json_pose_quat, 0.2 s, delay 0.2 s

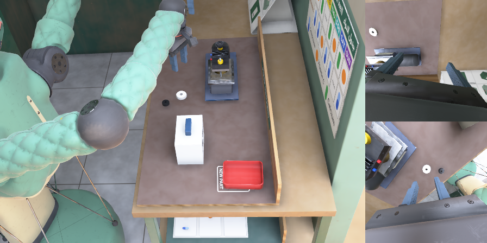R 552 344 172, 0 0 -100, -31 -95 0, 42. L 533 619 238, 0 0 -100, 0 100 0, 110. Camera 1005 -724 1125, -27 62 -73, 95 31 -9
{"right": {"position": [0.552, 0.344, 0.172], "rotation": [0.001, 0.987, -0.158, -0.002], "gripper": 0.042}, "left": {"position": [0.533, 0.619, 0.238], "rotation": [0.001, 0.001, -1.000, 0.001], "gripper": 0.110}}

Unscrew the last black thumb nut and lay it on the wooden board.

{"right": {"position": [0.584, 0.379, 0.227], "rotation": [0.001, 0.952, -0.307, 0.000]}, "left": {"position": [0.534, 0.619, 0.237], "rotation": [0.000, 0.001, -1.000, 0.000]}}
